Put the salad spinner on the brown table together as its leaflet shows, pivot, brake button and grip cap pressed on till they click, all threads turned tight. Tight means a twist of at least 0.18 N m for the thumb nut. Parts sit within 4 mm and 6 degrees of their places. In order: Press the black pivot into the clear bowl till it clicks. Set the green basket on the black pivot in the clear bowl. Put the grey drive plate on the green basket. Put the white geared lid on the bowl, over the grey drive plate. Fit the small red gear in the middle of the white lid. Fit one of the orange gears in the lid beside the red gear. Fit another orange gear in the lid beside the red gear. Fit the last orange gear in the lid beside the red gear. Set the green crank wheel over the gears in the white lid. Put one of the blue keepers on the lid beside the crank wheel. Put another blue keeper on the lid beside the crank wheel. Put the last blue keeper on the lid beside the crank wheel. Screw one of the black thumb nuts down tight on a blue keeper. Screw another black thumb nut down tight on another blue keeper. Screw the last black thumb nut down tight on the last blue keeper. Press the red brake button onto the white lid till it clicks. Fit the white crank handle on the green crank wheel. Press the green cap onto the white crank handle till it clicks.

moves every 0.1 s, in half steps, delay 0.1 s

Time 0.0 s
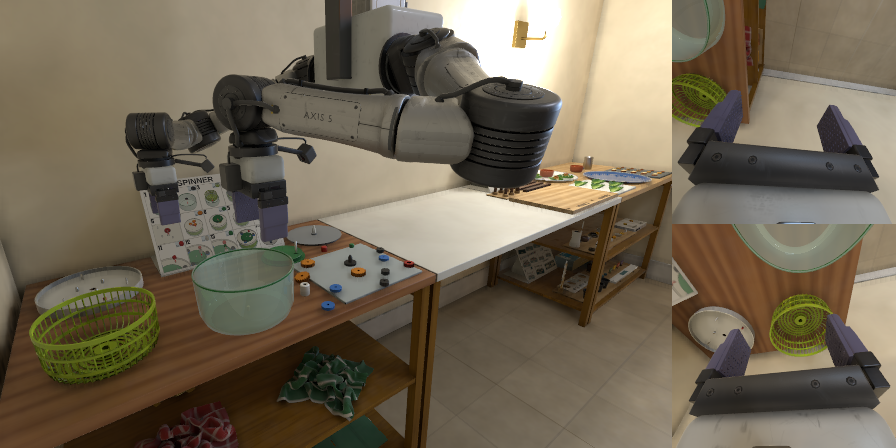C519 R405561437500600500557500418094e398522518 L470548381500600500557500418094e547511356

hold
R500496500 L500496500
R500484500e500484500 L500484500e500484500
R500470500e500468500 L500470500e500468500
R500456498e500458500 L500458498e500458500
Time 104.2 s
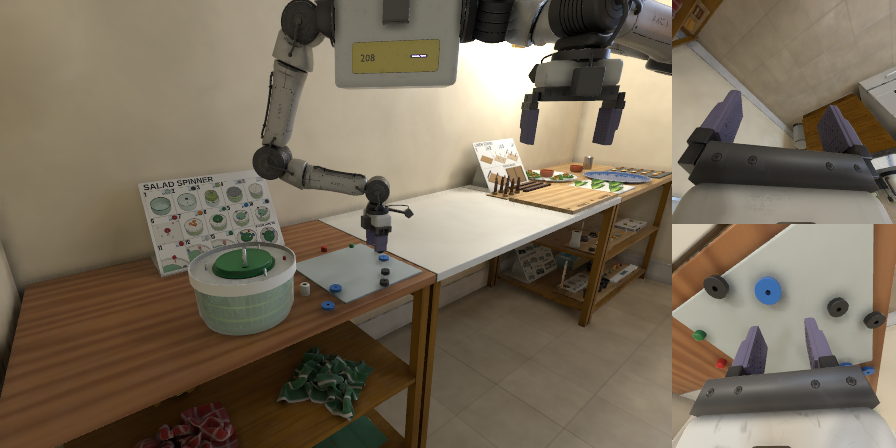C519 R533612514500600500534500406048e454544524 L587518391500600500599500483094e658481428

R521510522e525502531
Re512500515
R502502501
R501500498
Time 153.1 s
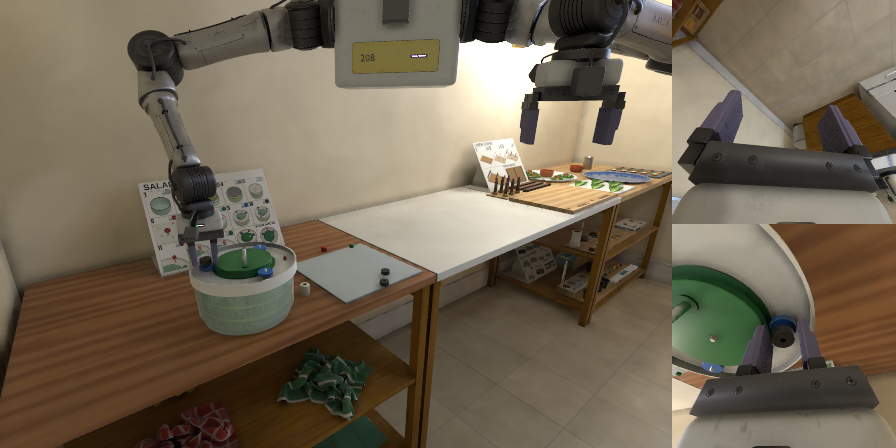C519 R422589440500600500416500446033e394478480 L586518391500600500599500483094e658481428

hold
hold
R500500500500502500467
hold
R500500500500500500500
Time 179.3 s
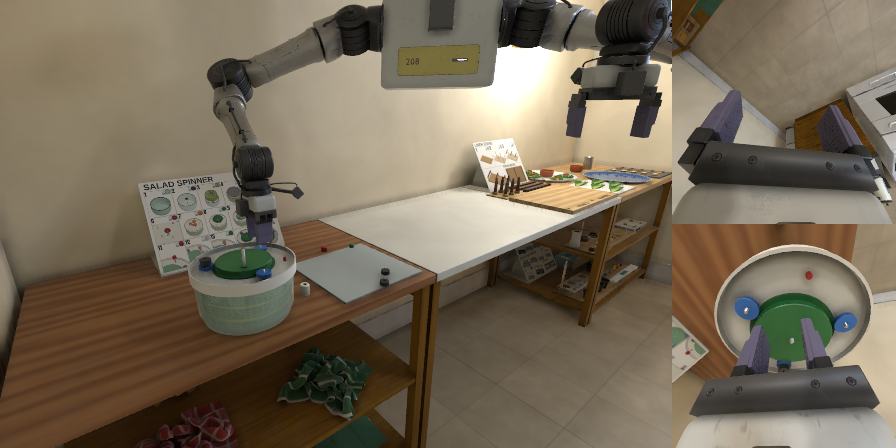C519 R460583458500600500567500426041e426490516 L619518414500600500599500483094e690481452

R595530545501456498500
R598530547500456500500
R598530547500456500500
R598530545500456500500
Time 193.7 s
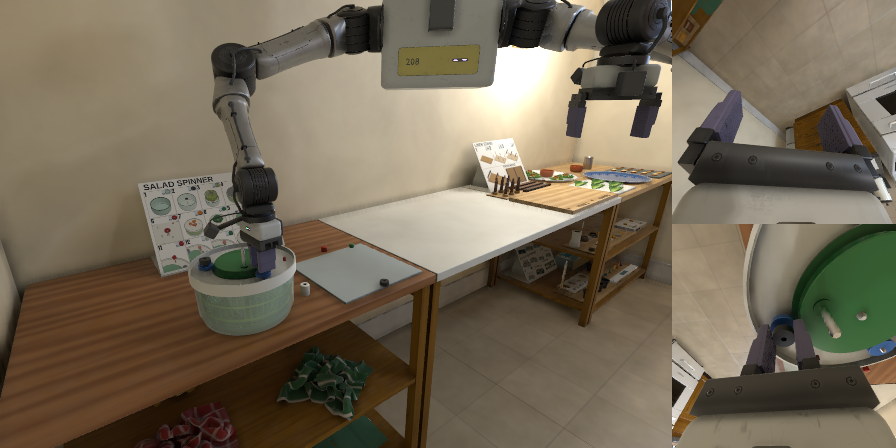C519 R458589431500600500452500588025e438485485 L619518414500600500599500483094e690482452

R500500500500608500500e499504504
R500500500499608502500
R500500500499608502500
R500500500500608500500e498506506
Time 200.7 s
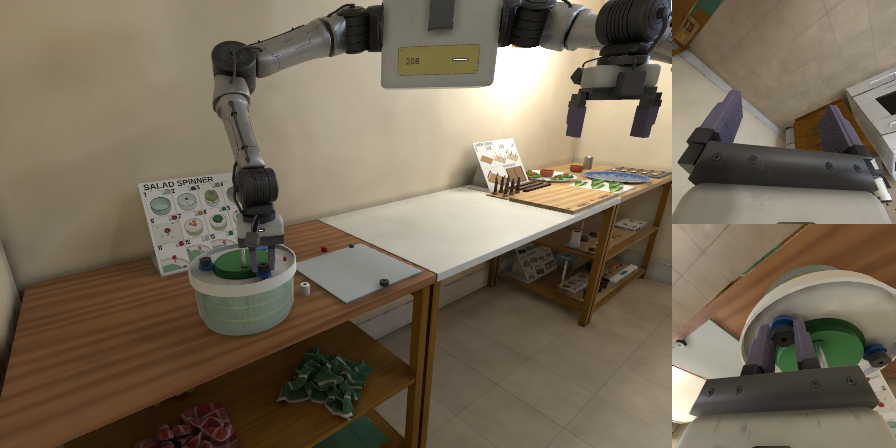C519 R458589431500600500400500495025e438483483 L619518414500600500599500483094e690481452

R500500500500606500500
R500500500500608500500
R500500500500610500500e499504504
R500500500500610500500
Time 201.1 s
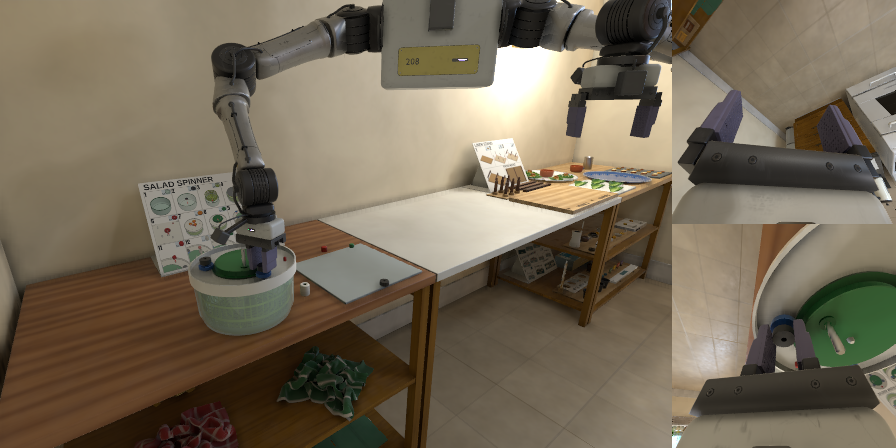C519 R458589431500600500428500570025e438484484 L619518414500600500599500483094e690481452

R500500500500610500500
R500500500500610500500e498504506
R500500500500610500500
R500500500499610502500
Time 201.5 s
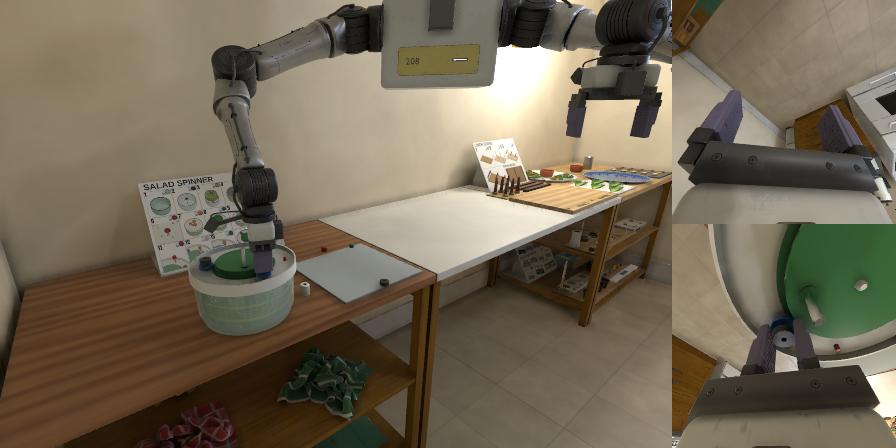C519 R458589431500600500502500600025e438486485 L619518414500600500599500483094e690481452

R499500502499610502500e497506508
R499500502500610500500
R500500500500610500500e499504504
R500500500499610502500
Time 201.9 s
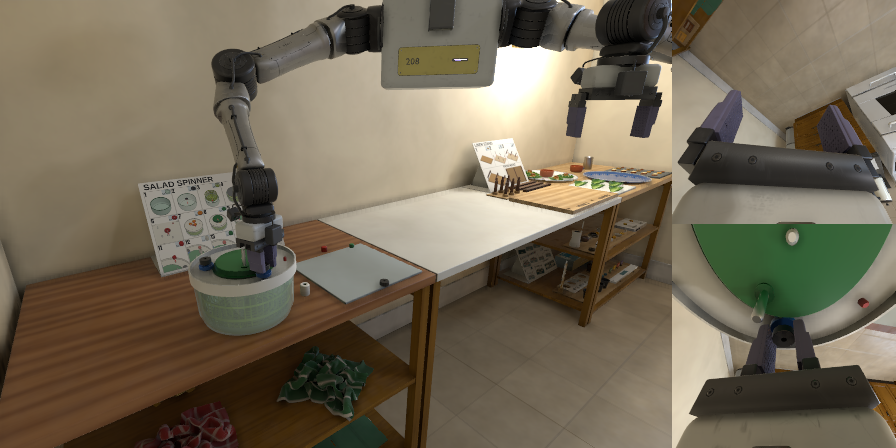C519 R458589431500600501575500566025e437487487 L619518414500600500599500483094e690481452

R500500500499610502500
R500500500499610502500e498506506
R500500500499608502500
R500500500499610502500
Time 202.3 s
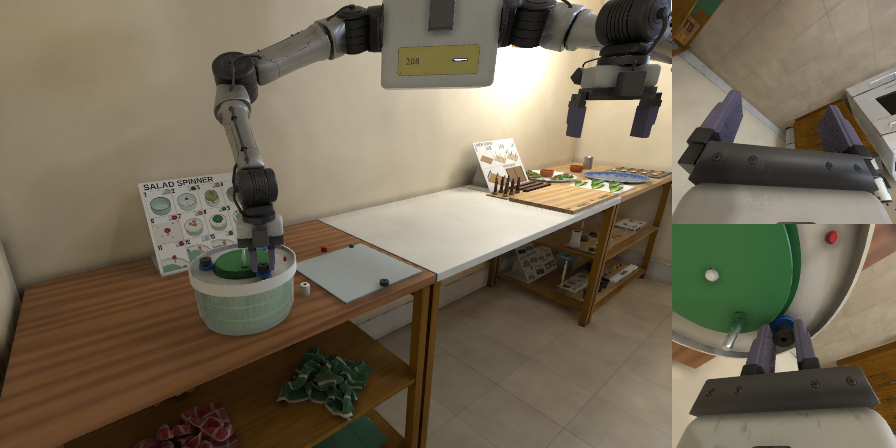C519 R458589431500600501600500490025e437489488 L619518414500600500599500483094e690482452

R500500500499610502500e499506504
R500500500499610502500
R500500500499610502500
R500500500500610500500e500506507
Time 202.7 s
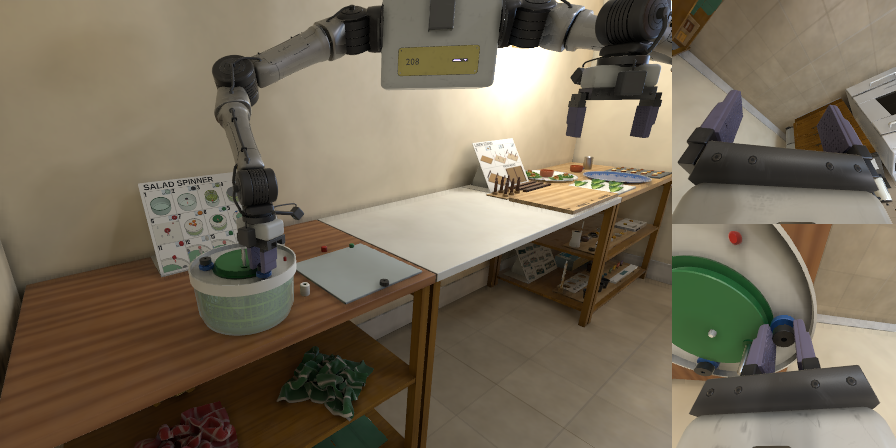C519 R458589431500600500560500420025e437491490 L619518414500600500599500483094e690482452

R500500500500610500500
R500500500500610500500
R500500500500610500500e499506504
R500500500499610502500
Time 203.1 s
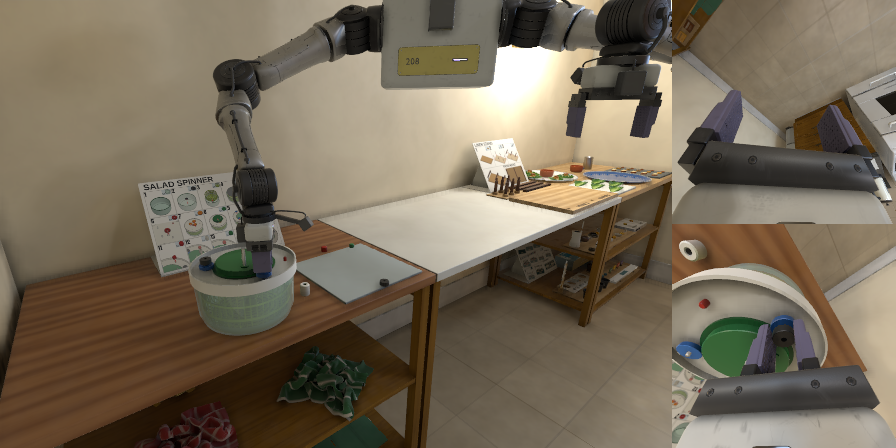C519 R458589431500600500493500400025e437492491 L619518414500600500599500483094e690481452

R500500500499610502500
R500500500500602500500
R500500500500564500500
R500500500500524500500
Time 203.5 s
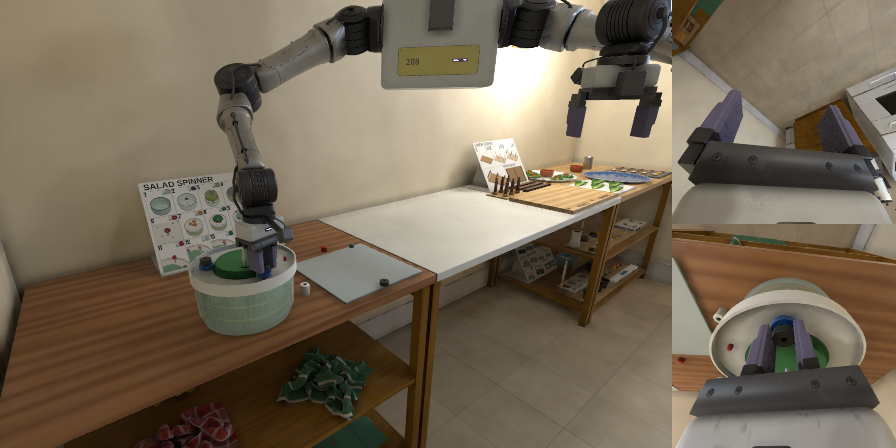C519 R458589431500600501432500427025e437495493 L619518414500600500599500483094e690482452

hold
hold
R500500500500500500510
R500500500500500500508
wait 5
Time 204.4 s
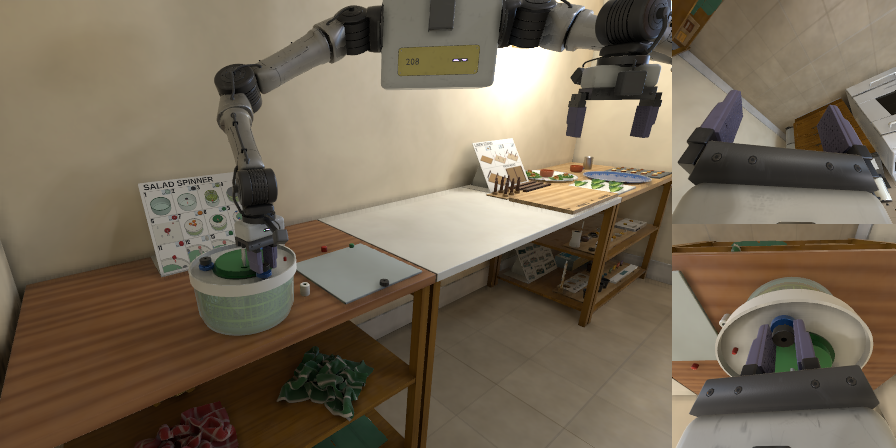C519 R458589431500600501430500428026e437495493 L619518414500600500599500483094e690482452

hold
R500500500500492500500e499494497
R500500500500454500500e500490493
R498500499500414500500
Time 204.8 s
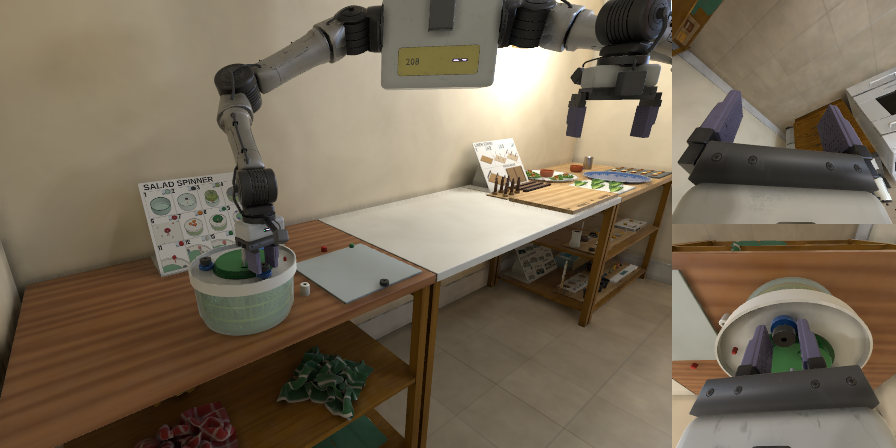C519 R458589431500600500435500424033e437494492 L619518414500600500599500483094e690481452

R500500500500394500500
R500500500500390500500e498490492
R500500500500390500500
R500500500501390498500
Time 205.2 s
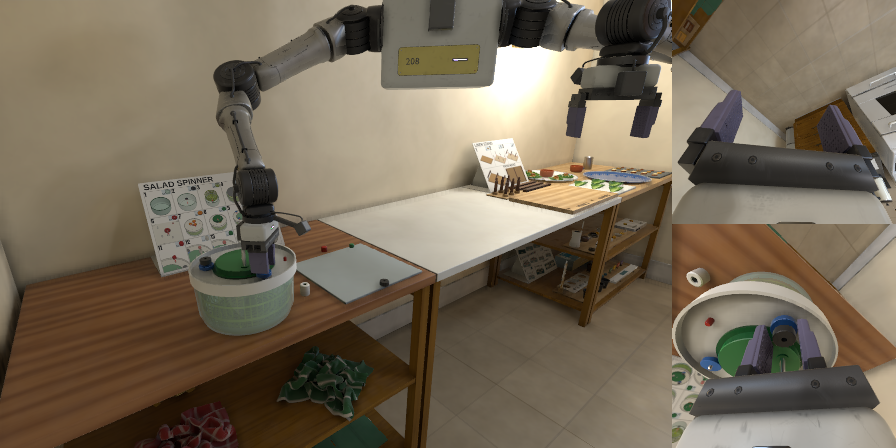C519 R458589431499600500518500402033e437492491 L619518414500600500599500483094e690482452

R500500500501390498500e501490491
R500500500500390500500
R500500500500390500500
R500500500502390501500e501490491
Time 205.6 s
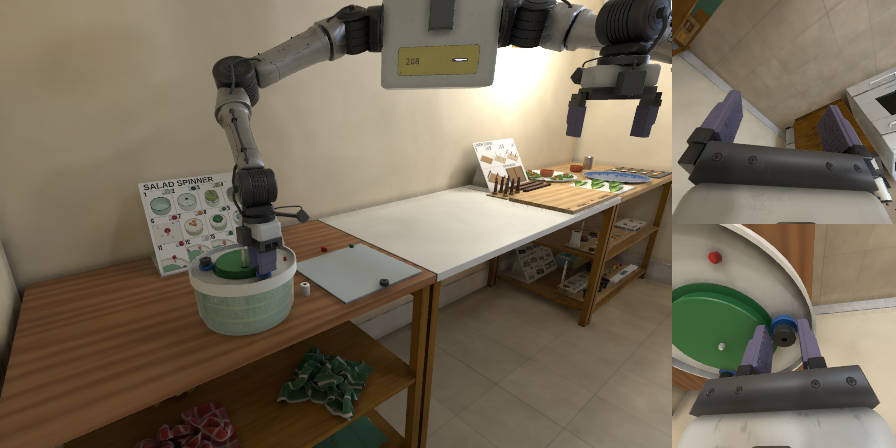C519 R458589431500600500584500446033e437490490 L619518414500600500599500483094e690481452

R500500500500390500500
R501500498500390500500
R500500500500390500500e501492491
R500500500500390500500
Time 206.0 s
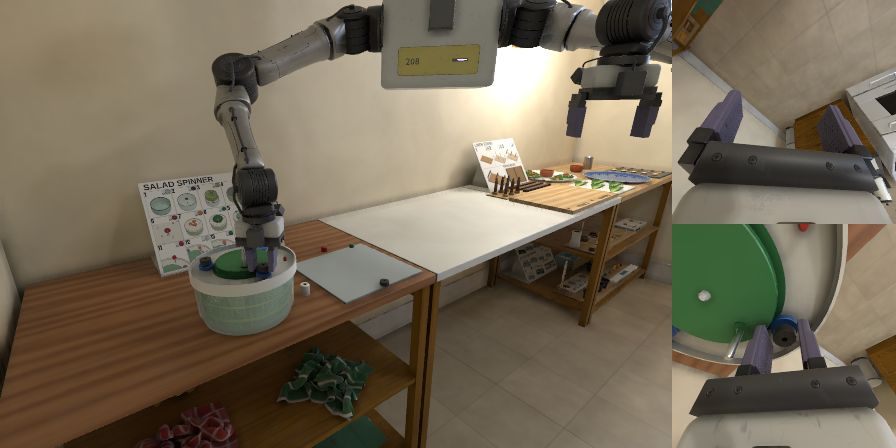C519 R458589431500600500597500525033e437488488 L619518414500600500599500483094e690481452

R500500500502390501500
R502500501502390501500e502492489
R501500498501390498500
R498500499501392498500
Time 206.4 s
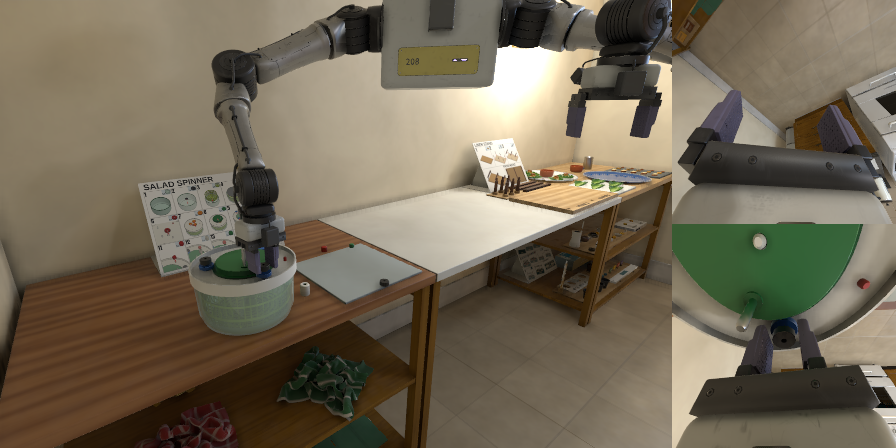C519 R458589431500600500556500583033e437487486 L619518414500600500599500483094e690482452

R499500502500392500500e502492494
R500500500500390500500
R500500500500390500500
R499500502500390500500
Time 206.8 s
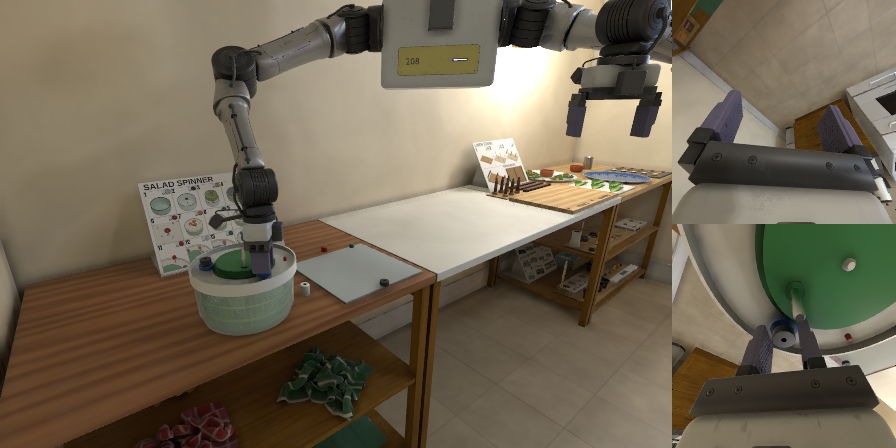C519 R458589431500600500468500595033e438486485 L619518414500600500599500483094e690481452

R499500502500390500500e501490491
R500500500500390500500
R501498498500390500500
R500500500502390501500
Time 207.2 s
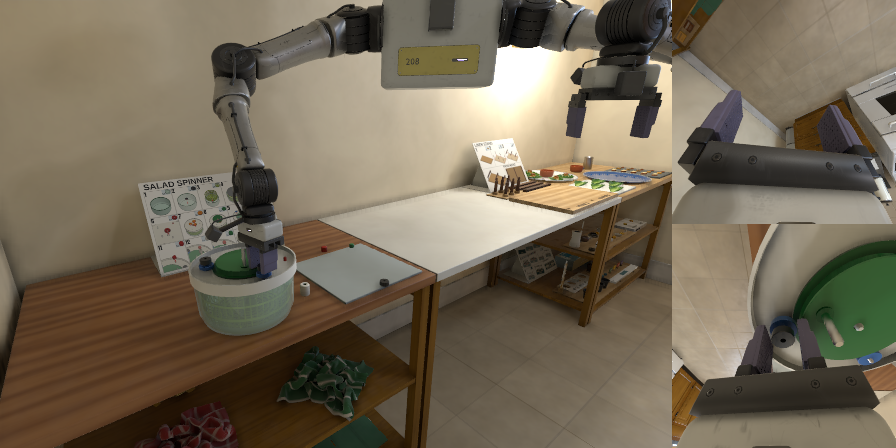C519 R458589431500600500413500550033e438484484 L619518414500600500599500483094e690481452

R500500500500390500500e503494492
R501500498501398498500
R500500500500436500500
R500500500500478500500
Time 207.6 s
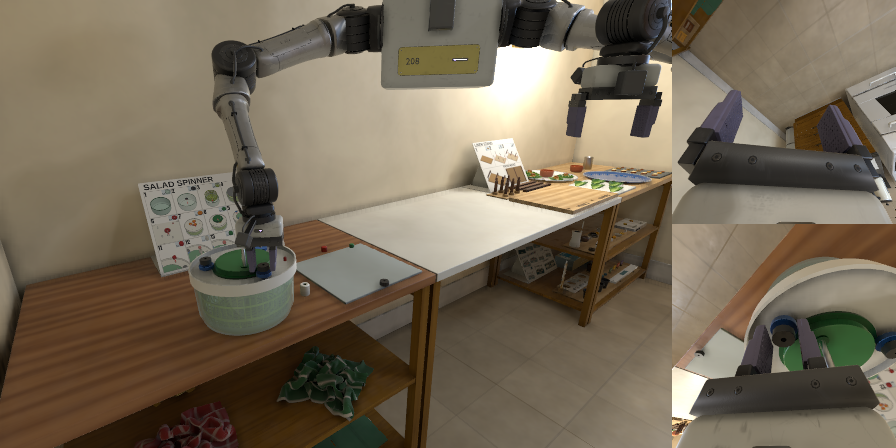C519 R458589431500600500403500476033e438483483 L619518414500600500599500483094e690481452

hold
R500500500500500500467
hold
hold
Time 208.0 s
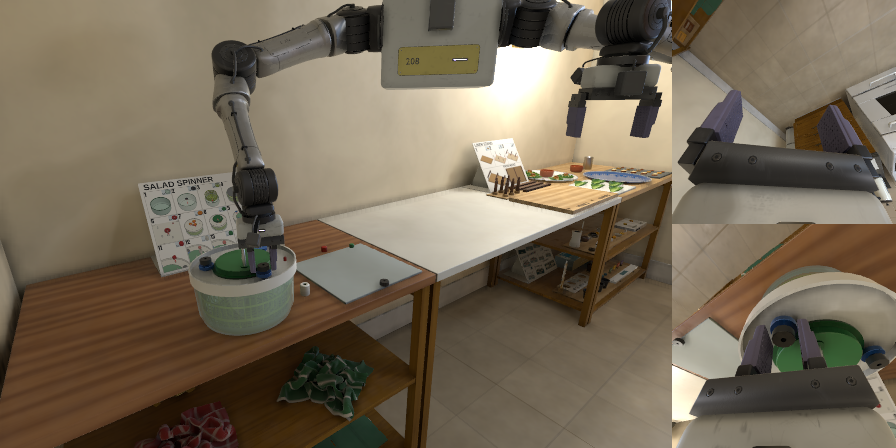C519 R458589431500600500404500472033e438483483 L619518414500600500599500483094e690481452

hold
hold
hold
R498500499500508500500
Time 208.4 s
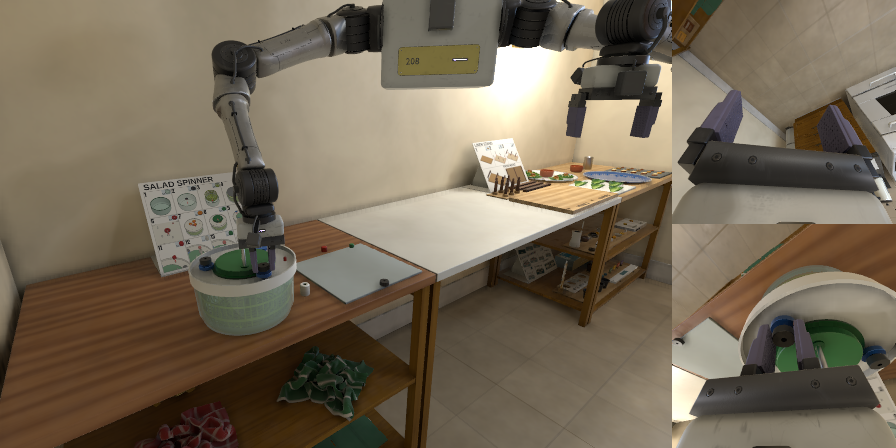C519 R458589431500600500404500472025e438483483 L619518414500600500599500483094e690481452

R498500499500546500500
R500500500500586500500e499502502
R500500500500606500500
R500500500500610500500
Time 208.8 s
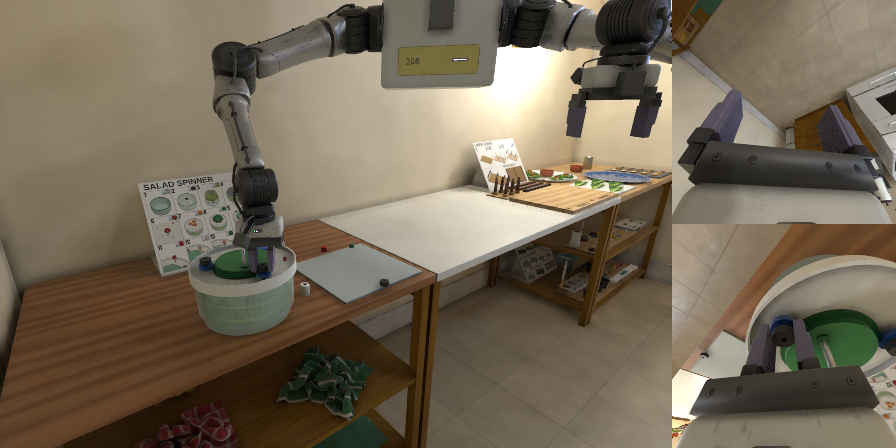C519 R458589431500600500403500525025e438484484 L619518414500600500599500483094e690482452

R500500500499610502500e499504504
R500500500499610502500
R500500500500610500500
R500500500500610500500e499502502
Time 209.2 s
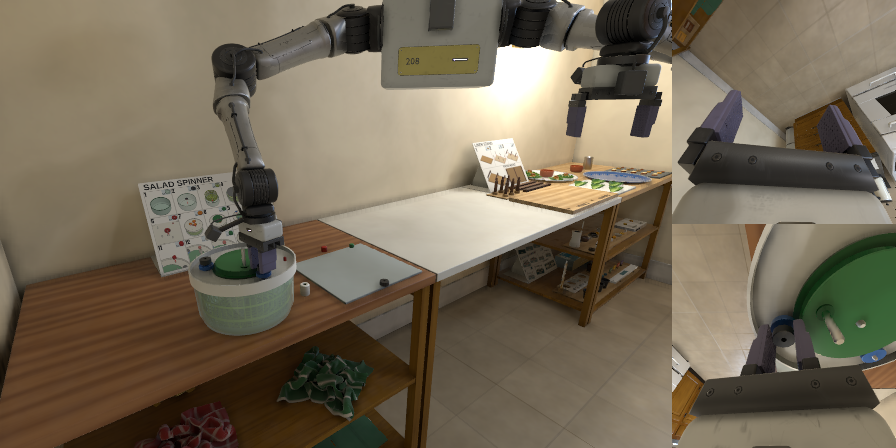C519 R458589431500600500453500588025e438486485 L619518414500600500599500483094e690481452

R500500500500610500500
R500500500499610502500
R500500500499610502500
R500500500500610500500e498504506
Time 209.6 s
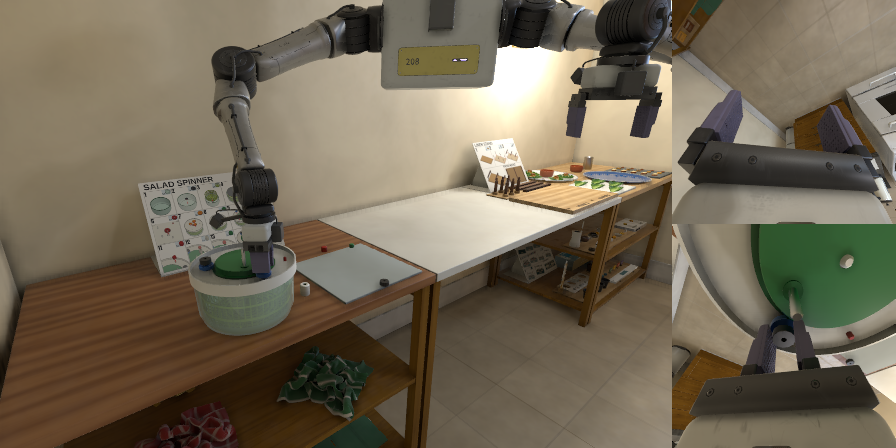C519 R458589431500600500533500595025e438487486 L619518414500600500599500483094e690481452

R500500500500610500500
R500500500500610500500
R500500500499610502500e499504504
R500500500499610502500
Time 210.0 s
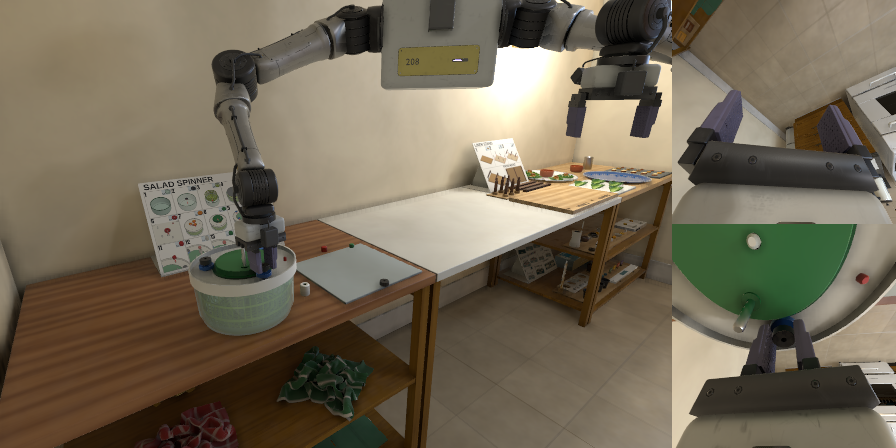C519 R458589431500600501592500540025e437488487 L619518414500600500599500483094e690481452

R500500500499608502500
R500500500499610502500
R498500499499610502500e498504506
R500500500499610502500
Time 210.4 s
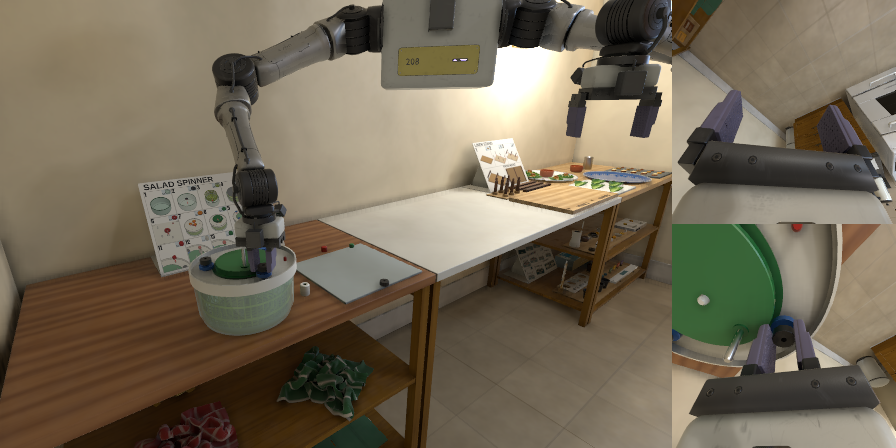C519 R458589431500600501592500461025e437490489 L619518414500600500599500483094e690482452

R500500500499610502500
R500500500499610502500e501506506
R500500500499610502500
R500500500500610500500
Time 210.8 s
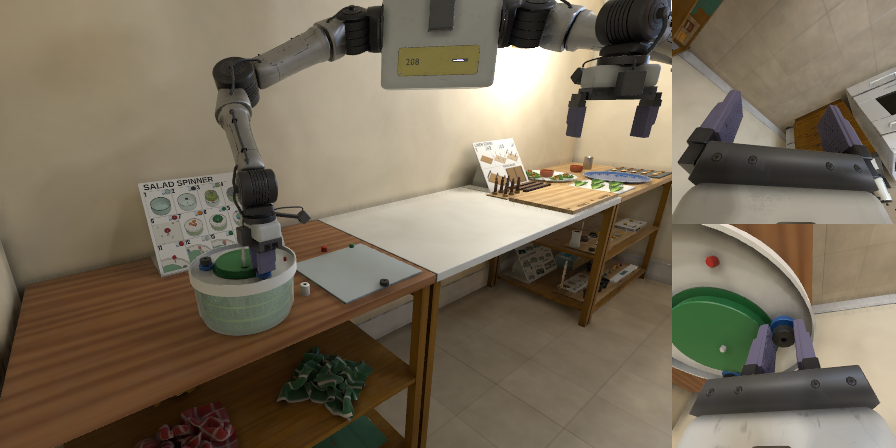C519 R458590431500600500534500406025e437491490 L619518414500600500599500483094e690481452

R500500500500610500500e499506504
R500500500500610500500
R500500500500610500500
R500500500499602502500
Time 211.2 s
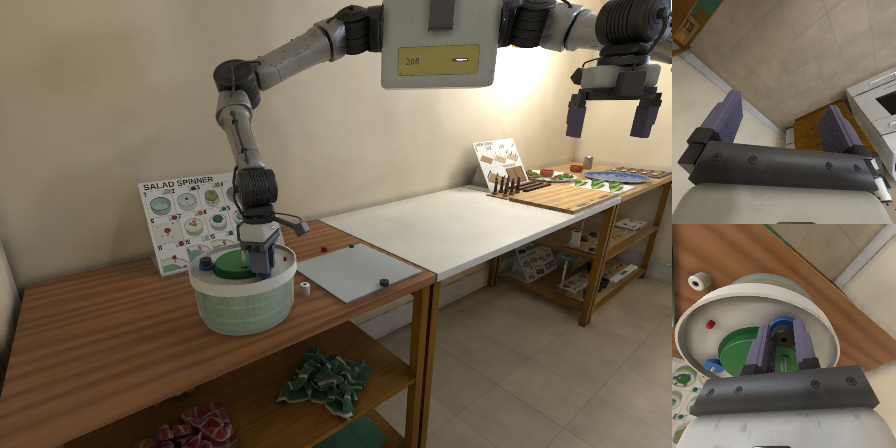C519 R458590431500600500454500411025e437493492 L619518414500600500599500483094e690481452

R500500500499564502500
R500500500500524500500
hold
hold
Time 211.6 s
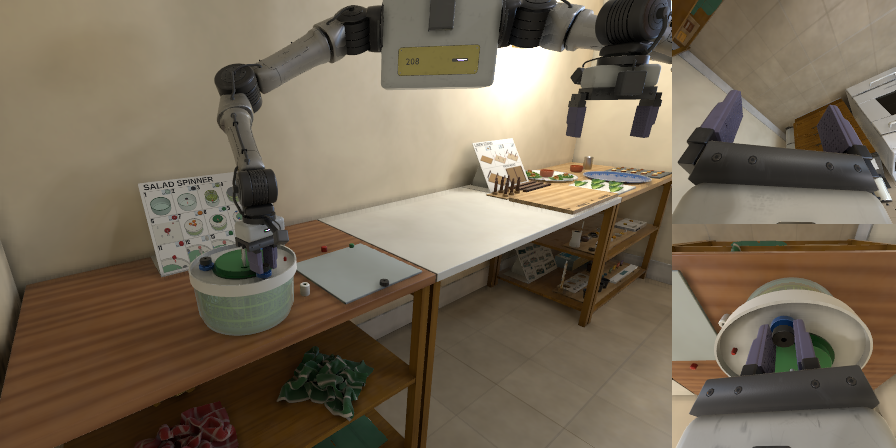C519 R458590431500600501430500428025e437495493 L619518414500600500599500483094e690481452

R500500500500500500510
R500500500500500500508
hold
hold
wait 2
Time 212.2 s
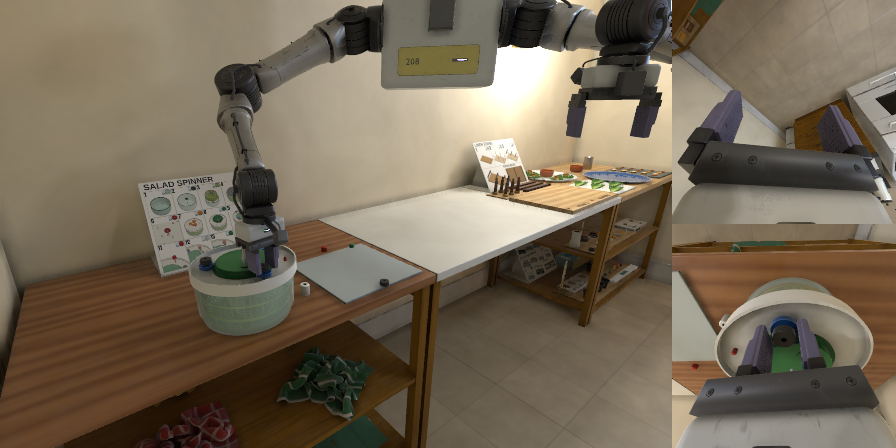C519 R458590431500600501430500428033e437495493 L619518414500600500599500483094e690481452

R500500500500492500500
R500500500500454500500e499490494
R500500500500414500500
R498500499500394500500
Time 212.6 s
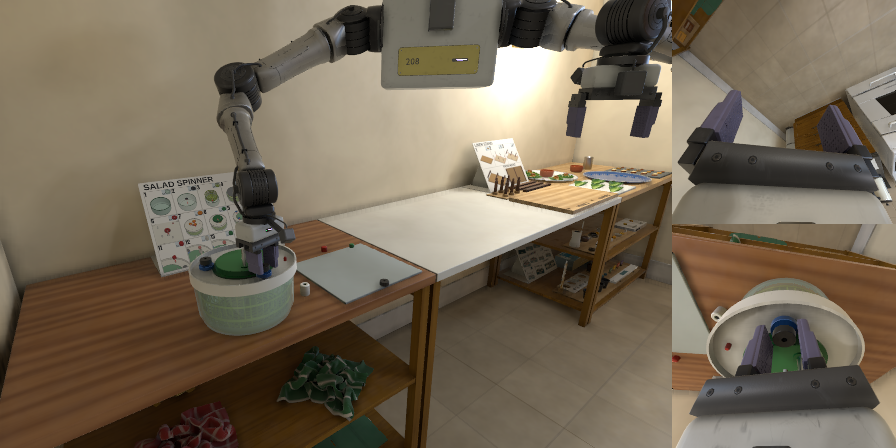C519 R458590431500600500458500409033e437493492 L619518414500600500599500483094e690481452

R500500500500390500500e498490492
R500500500500390500500
R500498500501390498500
R500500500501390498500e501490491
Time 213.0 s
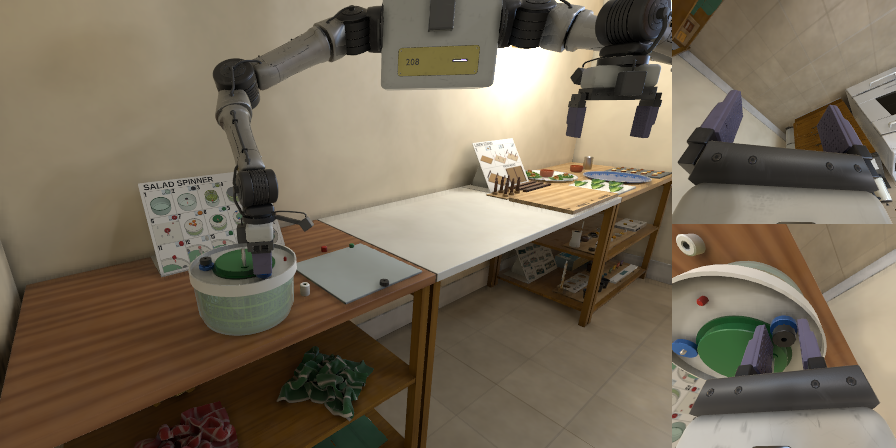C519 R458589431500600500547500412033e437492491 L619518414500600500599500483094e690482452

R500500500500390500500
R501500498500390500500
R500500500502390501500
R500500500500390500500e501492491
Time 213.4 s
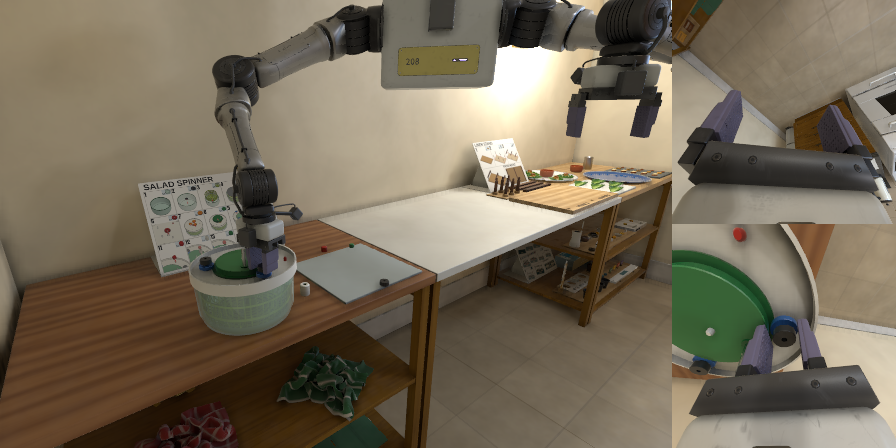C519 R458590431499600500597501475033e437490489 L619518414500600500599500483094e690481452

R500500500500390500500
R500500500500390500500
R500500500503392499500e502490489
R500500500503392499500
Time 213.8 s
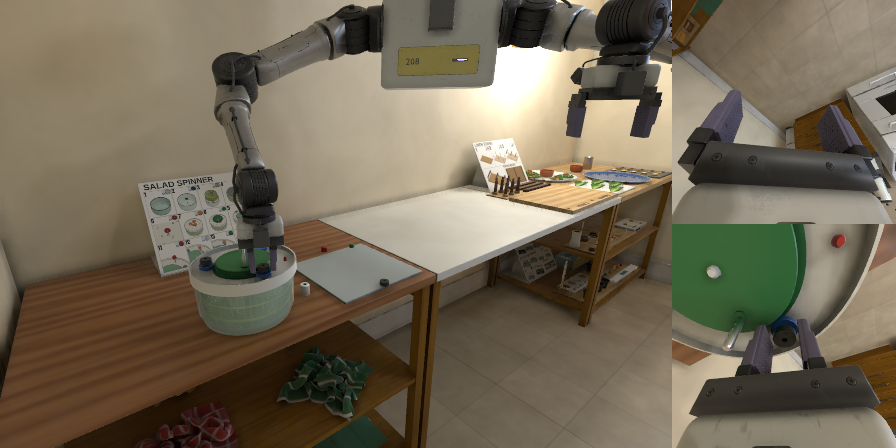C519 R458590431500600501590500544033e437488487 L619519414500600500599500483094e690482452

R499498497500390500500
R499500502500390500500e501494496
R499500502500390500500
R500500500500390500500e501490491
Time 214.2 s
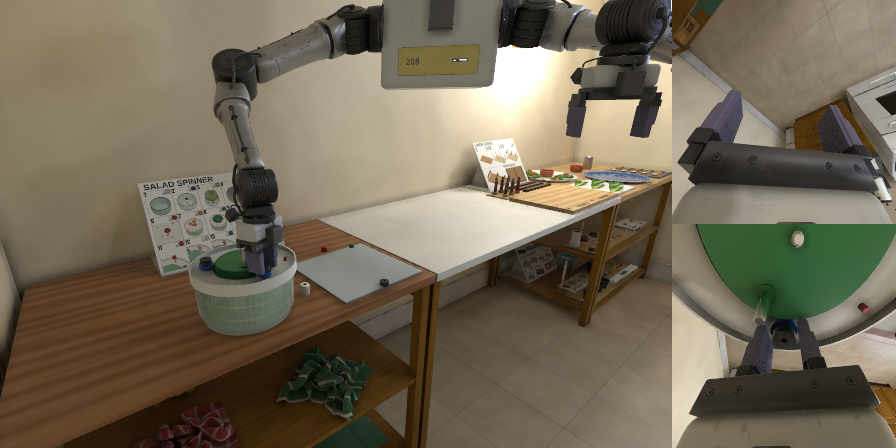C519 R458589431500600500518500598033e438487486 L619518414500600500599500483094e690481452

R500500500500390500500
R500500500500390500500
R500500500501392498500
R500500500501390498500e503494492
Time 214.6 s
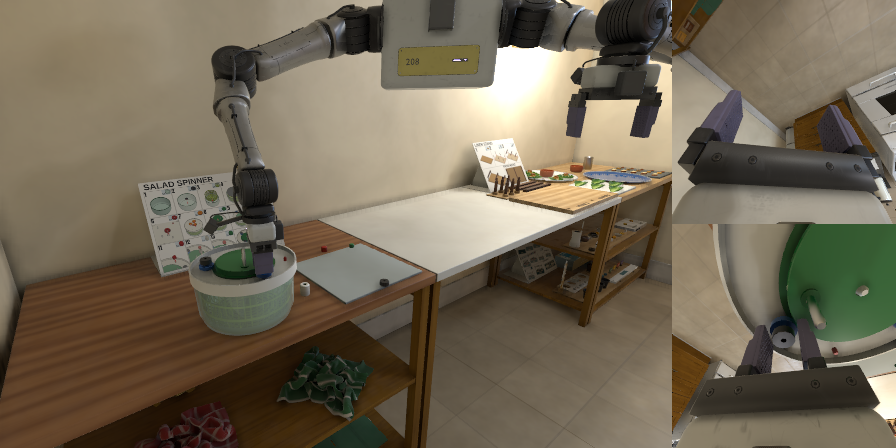C519 R458590431500600500449500586033e438486485 L619518414500600500599500483094e690482452

R500500500500390500500
R501500498500390500500
R502500501500390500500e502494494
R500500500500390500500
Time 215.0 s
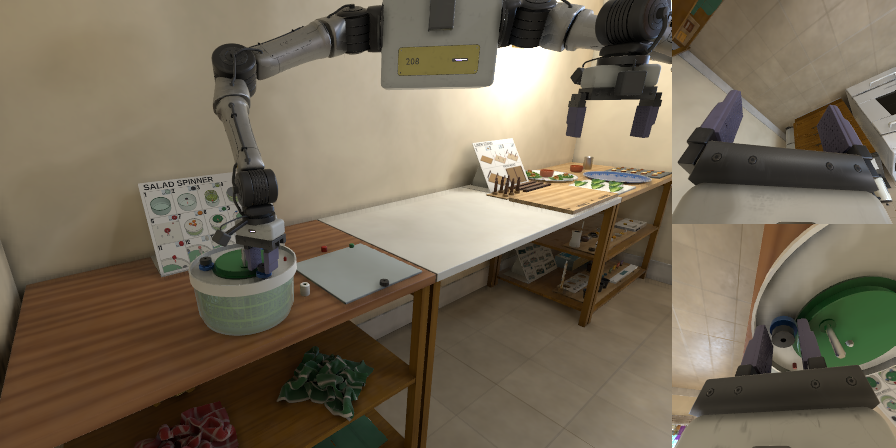C519 R458590431500600500402500521033e438484484 L619518414500600500599500483094e690481452

R498500499500398500500
R500500500500436500500e502494494
R500500500500478500500
hold
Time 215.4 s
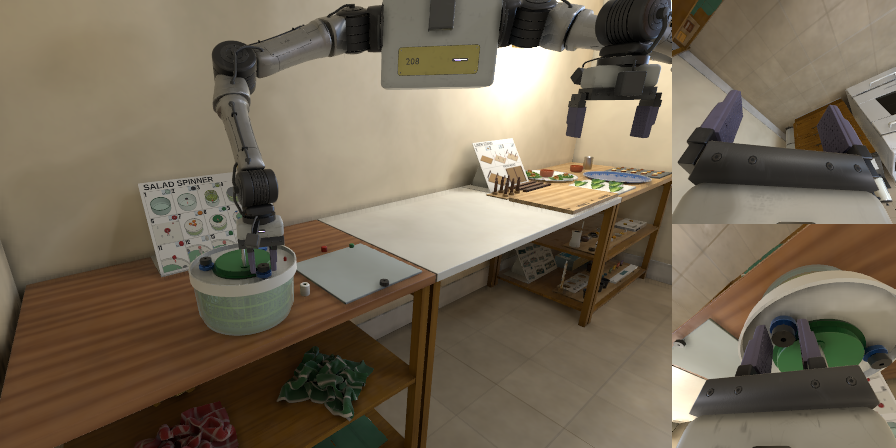C519 R458590431500600500404500472033e439483483 L619518414500600500599500483094e690481452

R500500500500500500467
hold
hold
hold
hold
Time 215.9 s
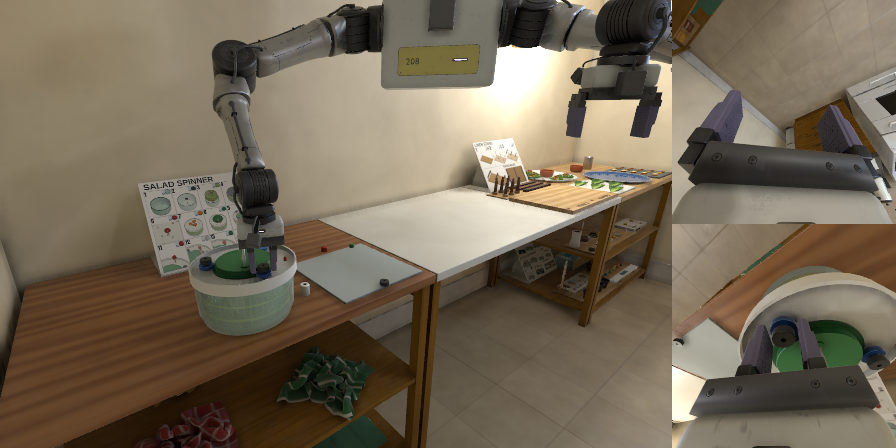C519 R458590431500600500404500472026e439483483 L619518414500600500599500483094e690481452

hold
R499500502500508500500
R499500502500544500500
R500500500500582500500
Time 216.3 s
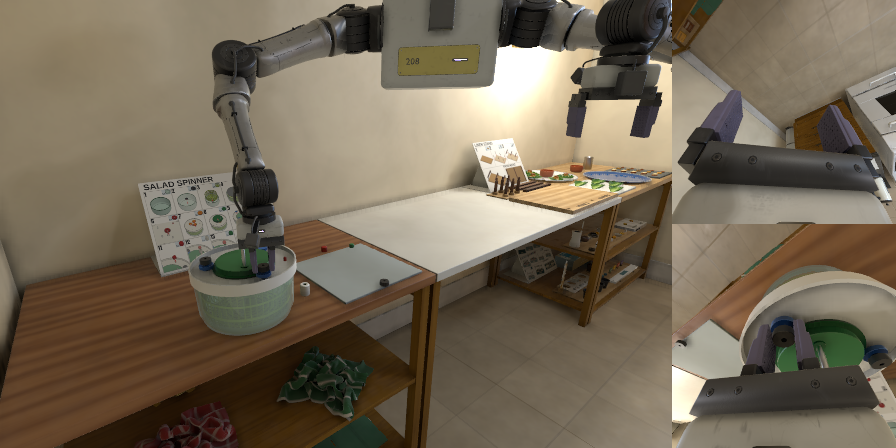C519 R458590431500600500401500486025e438483483 L619518414500600500599500483094e690481452

R500500500500600500500e498504506
R500500500500604500500
R500500500500604500500
R500500500500604500500e499502502
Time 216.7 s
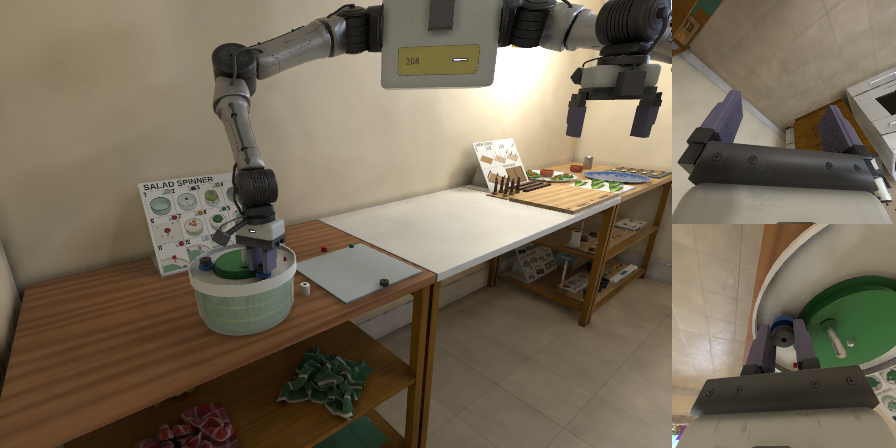C519 R458590431500600500425500566025e438485484 L619518414500600500599500483094e690481452

R500500500499604502500
R500500500499604502500
R500500500500604500500
R500500500500604500500e501502503
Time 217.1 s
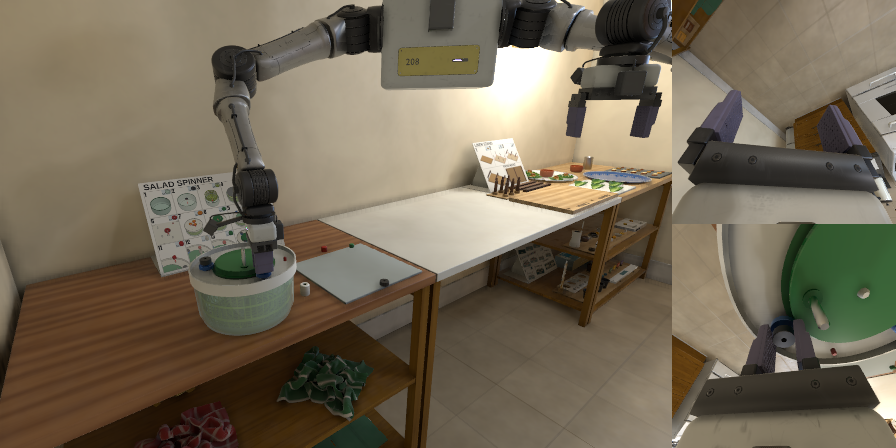C519 R458590431500600500492500600025e438486486 L619518414500600500599500483094e690482452

R500500500500606500500
R500500500500606500500
R500500500499604502500
R500500500499604502500e499502502
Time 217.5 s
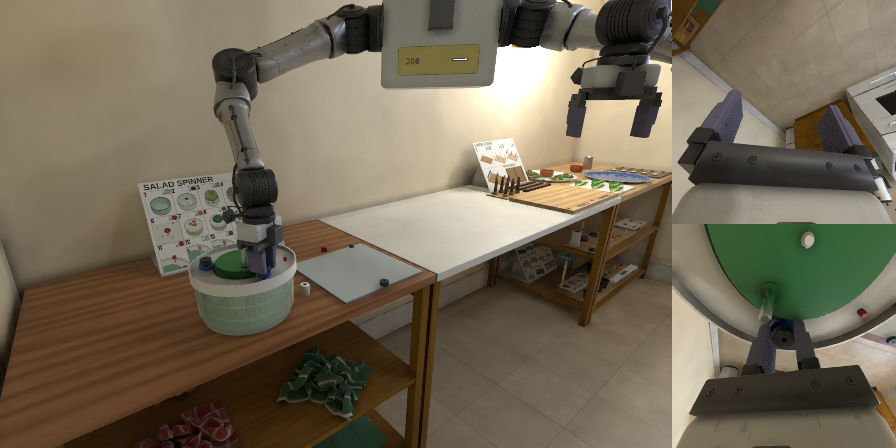C519 R458590431500600501558500582025e438487487 L619518414500600500599500483094e690481452

R500500500499604502500
R500500500499604502500
R500500500499604502500
R500500500499604502500e498504506
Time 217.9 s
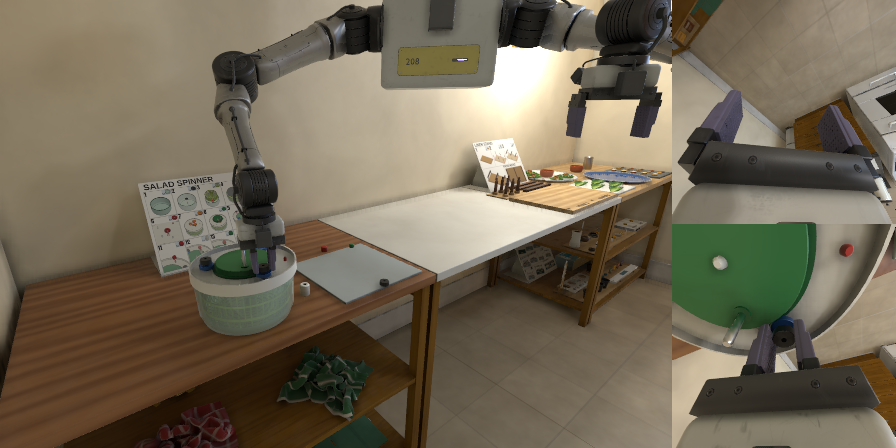C519 R458590431500600501598500518025e437489488 L619518414500600500599500483094e690481452

R500500500499604502500
R498500499499604502500
R498500499499606502500e499506504
R500500500499604502500
